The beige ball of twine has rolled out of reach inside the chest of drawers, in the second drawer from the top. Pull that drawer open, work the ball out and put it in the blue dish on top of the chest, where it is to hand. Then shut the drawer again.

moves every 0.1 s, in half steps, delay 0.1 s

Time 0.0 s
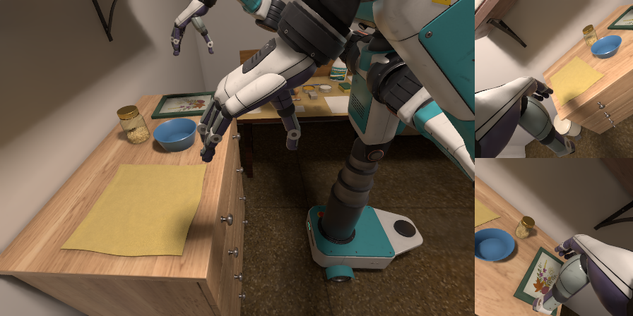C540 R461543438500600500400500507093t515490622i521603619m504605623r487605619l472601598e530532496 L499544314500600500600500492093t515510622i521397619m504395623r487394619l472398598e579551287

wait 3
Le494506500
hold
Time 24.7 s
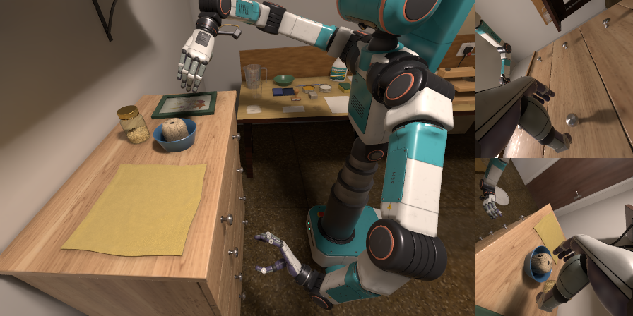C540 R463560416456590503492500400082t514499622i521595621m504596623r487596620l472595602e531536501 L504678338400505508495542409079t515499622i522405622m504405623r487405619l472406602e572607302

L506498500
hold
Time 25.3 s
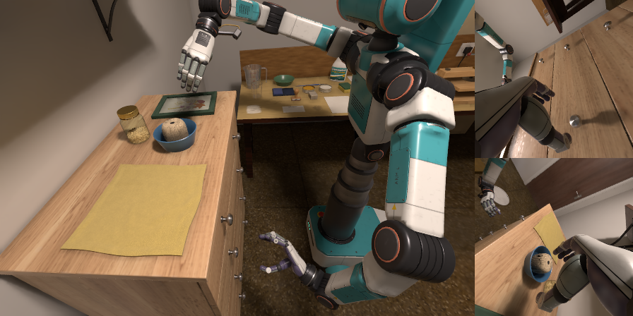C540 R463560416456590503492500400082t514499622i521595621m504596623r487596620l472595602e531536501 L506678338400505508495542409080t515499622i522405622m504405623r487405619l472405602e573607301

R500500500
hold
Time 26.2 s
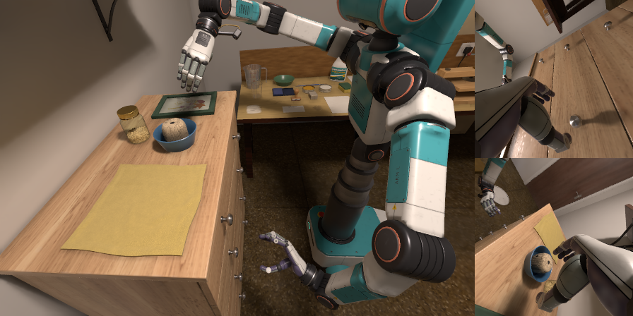C540 R463560416456590503492500400082t514499622i521595621m504596623r487596620l472595602e531536501 L506678338400505508495542409080t515499622i522405622m504405623r487405619l472405602e573607301

hold
hold
R504498500
hold
hold
L500500500
done
